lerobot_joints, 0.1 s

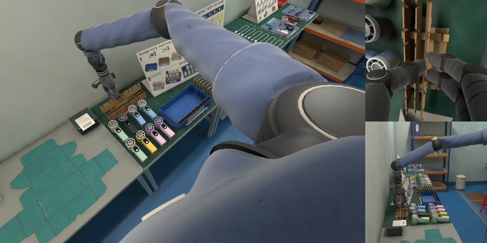R joints 81 21 -106 59 -72 3 124, 924 -196 916, -6 -1 -100, 99 9 -6, 0, tips 0 -10 176, 15 9 177, -15 9 178. Torso joints 916. Base. Camera 116 -50 1719, 42 -36 -83, -64 -77 0
{"j1.pos": 81.1, "j2.pos": 21.3, "j3.pos": -105.7, "j4.pos": 59.4, "j5.pos": -72.2, "j6.pos": 3.4, "j7.pos": 124.1, "grip.pos": 0, "thumb_x.pos": 0.0, "thumb_y.pos": -10.2, "thumb_z.pos": 175.5, "index_x.pos": 15.2, "index_y.pos": 9.3, "index_z.pos": 177.5, "middle_x.pos": -15.2, "middle_y.pos": 9.4, "middle_z.pos": 177.5, "t1.pos": 915.8, "forward.pos": 0.0, "left.pos": 0.0, "turn_left.pos": 0.0}

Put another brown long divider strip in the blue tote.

{"j1.pos": 84.0, "j2.pos": 26.9, "j3.pos": -106.9, "j4.pos": 72.9, "j5.pos": -71.6, "j6.pos": 1.5, "j7.pos": 131.5, "grip.pos": 0, "thumb_x.pos": 0.0, "thumb_y.pos": 9.9, "thumb_z.pos": 164.8, "index_x.pos": 15.2, "index_y.pos": -6.2, "index_z.pos": 170.0, "middle_x.pos": -15.2, "middle_y.pos": -6.2, "middle_z.pos": 170.1, "t1.pos": 916.3, "forward.pos": 0.0, "left.pos": 0.0, "turn_left.pos": 0.0}
